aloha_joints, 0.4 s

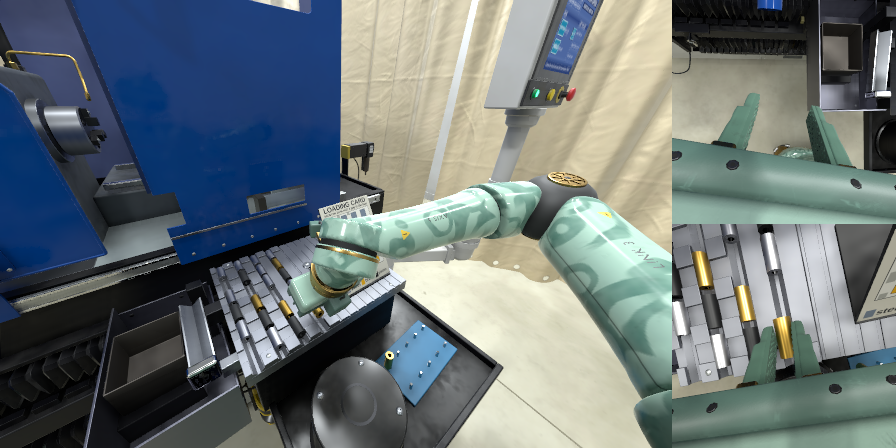R joints 120 40 -99 126 -137 91 -130, 530 -116 202, 46 10 -88, 21 -98 0, 17. L joints 126 82 -58 135 152 -133 104, 410 338 378, 50 0 -87, 0 -100 0, 50. Torso joints 167. Base. Head -23 29. Camera 233 -35 542, 81 -34 -48, -39 -92 0
[2.191, 1.423, -1.020, 2.359, 2.656, -2.327, 1.815, 0.45, 2.095, 0.696, -1.725, 2.198, -2.395, 1.594, -2.266, 0.15, 0.167, 0.000, 0.000, 0.000, -0.399, 0.499]

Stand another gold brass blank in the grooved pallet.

[2.190, 1.423, -1.020, 2.359, 2.655, -2.327, 1.815, 0.45, 2.074, 0.699, -1.738, 2.202, -2.419, 1.580, -2.249, 0.00, 0.167, 0.000, 0.000, 0.000, -0.399, 0.499]
